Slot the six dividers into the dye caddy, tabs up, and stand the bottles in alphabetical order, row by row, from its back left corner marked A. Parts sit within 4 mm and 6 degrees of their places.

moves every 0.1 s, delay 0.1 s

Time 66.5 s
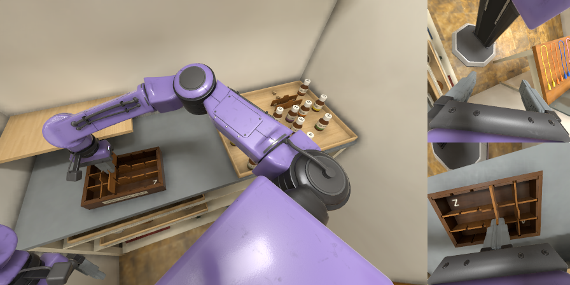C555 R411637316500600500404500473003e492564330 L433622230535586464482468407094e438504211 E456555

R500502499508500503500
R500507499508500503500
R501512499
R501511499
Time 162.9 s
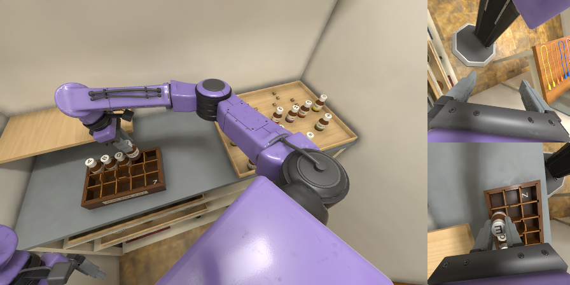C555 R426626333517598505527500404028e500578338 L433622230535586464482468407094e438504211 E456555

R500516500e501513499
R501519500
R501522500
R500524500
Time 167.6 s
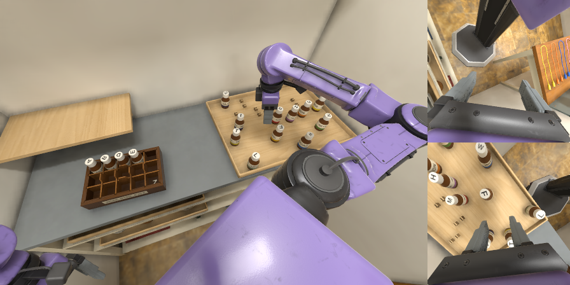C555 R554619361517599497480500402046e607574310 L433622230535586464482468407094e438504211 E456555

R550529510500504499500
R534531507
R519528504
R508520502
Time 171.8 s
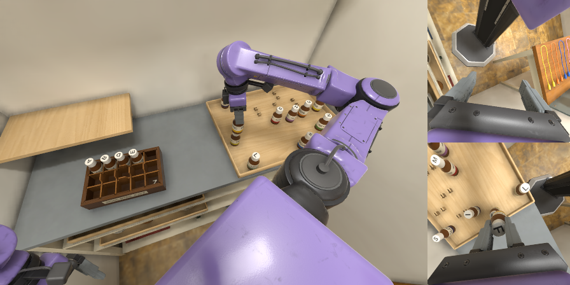C555 R524614355518598499494501400028e591572332 L433622230535587464482468407094e438504210 E456555

R432499485500491501500
R431500485500492501500
R431500486500492500500
R431501486500492500500
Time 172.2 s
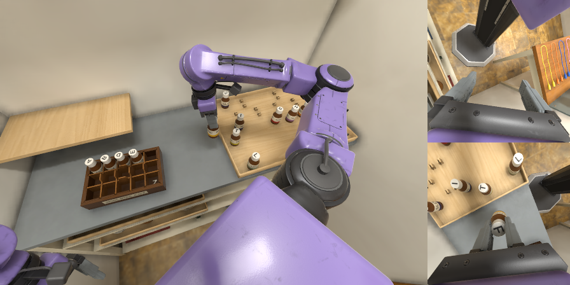C555 R498614349517598501505500400028e571571345 L433622230535587464482468407094e438504210 E456555

R432502485500492501500e433501515
R432502485501492501500e433503509
R432503485501492501500
R432505486500492501500
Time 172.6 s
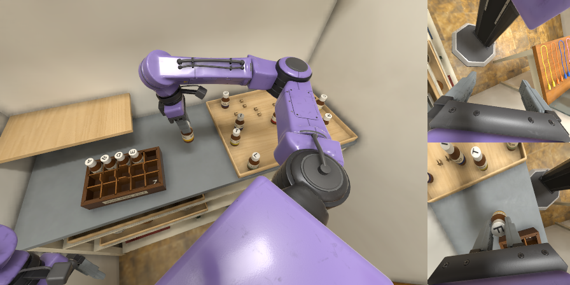C555 R475614344518598502515500401028e548571351 L433622230535587464482468407094e438504210 E456555

R432507486500492501500e434506493
R435511486500493501500e437510488
R440515487501495501500e441513484
R454519490501497501500
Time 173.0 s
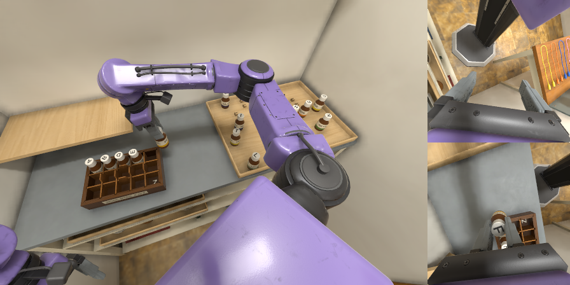C555 R452617339518598504524499403028e525572349 L433622230535587464482468407094e438504210 E456555

R469521494
R484519497
R493514500
R498508501
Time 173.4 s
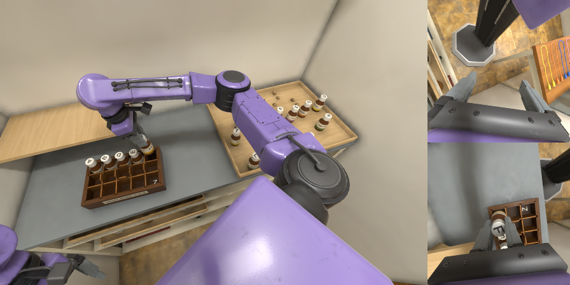C555 R439623336517598504526500403028e513577345 L433622230535586464482468407094e438504211 E456555

hold
hold
hold
hold
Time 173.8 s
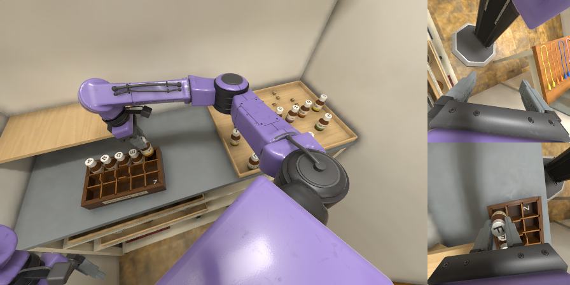C555 R438626336517598505526500403028e512578345 L433622230535586464482468407094e438504211 E456555

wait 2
R501503499500499500500
R501507499
R501513499
R501516500e501514499
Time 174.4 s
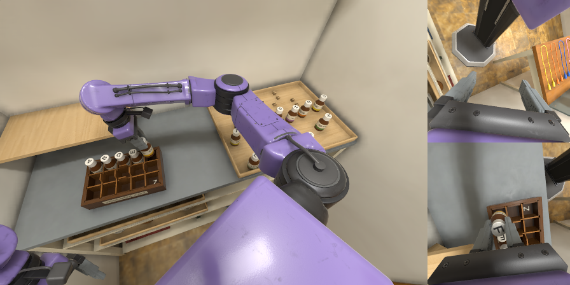C555 R438627336517598505527500404028e512579345 L433622230535586464482468407094e438504211 E456555

R501520500499500501500
R500522500
R500524500
R500524500
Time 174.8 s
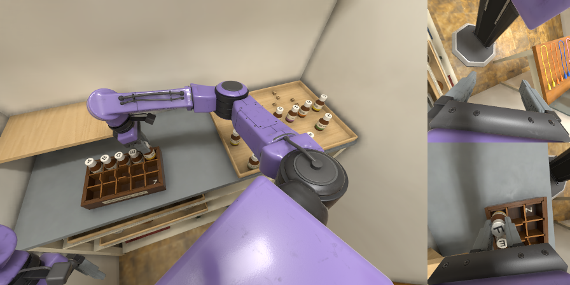C555 R438634336516599504527500404028e513583344 L433622230535586464482468407094e438504210 E456555

R500520500
R500514500
hold
hold
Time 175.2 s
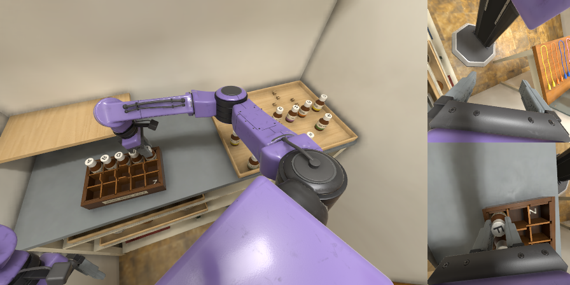C555 R438640336516599504527500404028e513587344 L433622230535586464482468407094e438504210 E456555

hold
R500500500500500500510
R500500500500500500509
hold
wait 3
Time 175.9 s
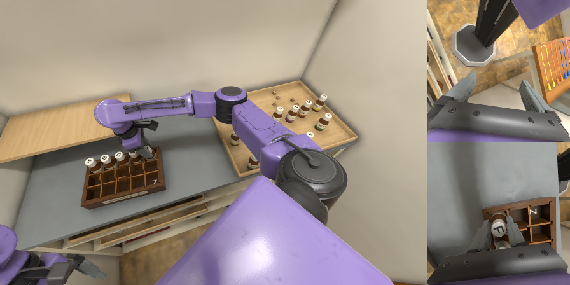C555 R438641336516599504527500404036e513587344 L433622230535586464482468407094e438504211 E456555

R500498500
R500486500e499494501
R501470500e500485503
R507451502500499500500e504474506
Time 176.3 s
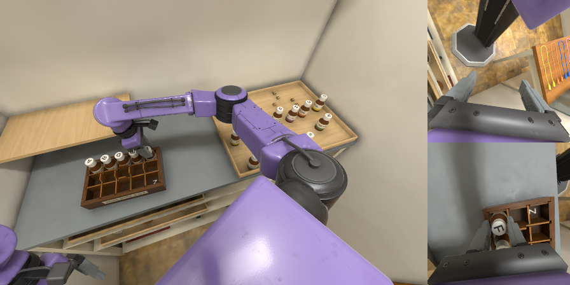C555 R438638336516599504527500404037e513587344 L433622230535586464482468407094e438504210 E456555

R516440506500498499500e512465509
R531438512500496499500
R545444518500494499509
R558455523500492498500e554473514
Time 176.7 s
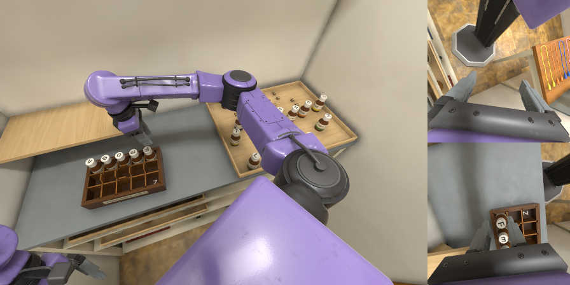C555 R445619339516599505530500405038e517577347 L433622230535586464482468407094e438504211 E456555

R566465526501491497500e562480511
R571475528501489497500e567482506 Le501501498
R573482529501489497500
R574488529500488497500
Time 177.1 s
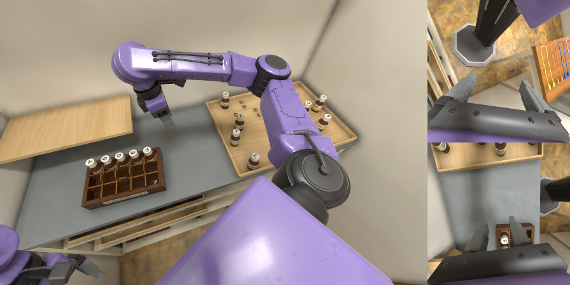C555 R464609347516598508539501408046e537569351 L433623230535586464482468407094e437504211 E456555

R574491529500488497500
R575494529500488497500
R575497529501488497500e567510479
R575499529501488497500e564512474
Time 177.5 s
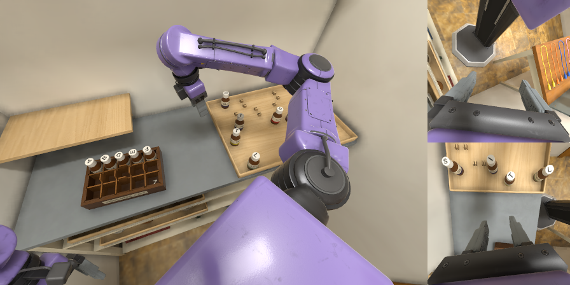C555 R489604357517598511552501414046e562567348 L433622230535586464482468407094e438504210 E456555

R575500529501488497500
R575500530501488497500
R576500530502488497500
R576500530502488497500
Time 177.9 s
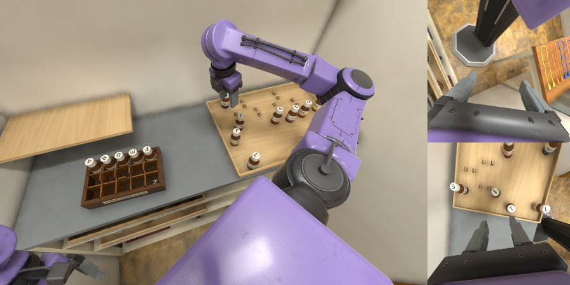C555 R518604368517597515565500424046e583571338 L433622230535586464482468407094e438504210 E456555

R575500529502488498500
R575500529502488498500
R575500530502488498500e530507460
R575500530502488498500
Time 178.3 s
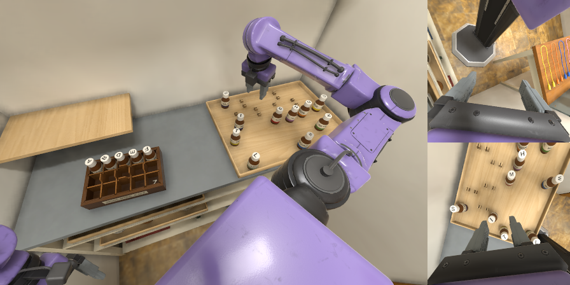C555 R540604377517597519574500432046e599572323 L433622230535586464482468407094e438504210 E456555

R575499530502488498500
R574500529502488498500
R574500529502489498500
R574502529502489498500
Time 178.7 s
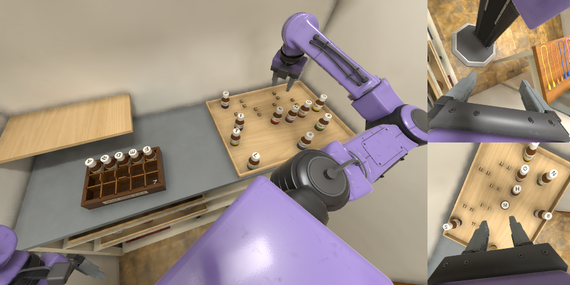C555 R569604389515596524584500445046e606576312 L433622230535586464482468407094e438504211 E456555

R574503529502488498500
R574505529503488499500
R574508529503488499500
R573511529503488499500
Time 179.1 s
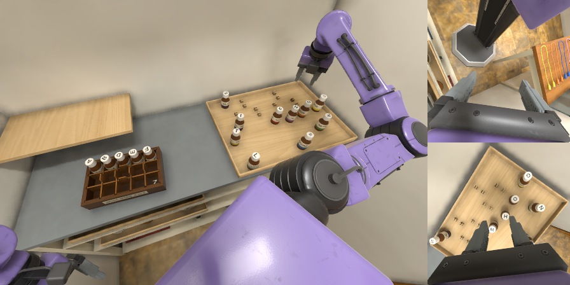C555 R591605398513595527590500456046e608582308 L433622230535586464482468407094e438504210 E456555

R572516529503489498500
R570523528503490498500
R566531526503491498500
R556540522502493498500
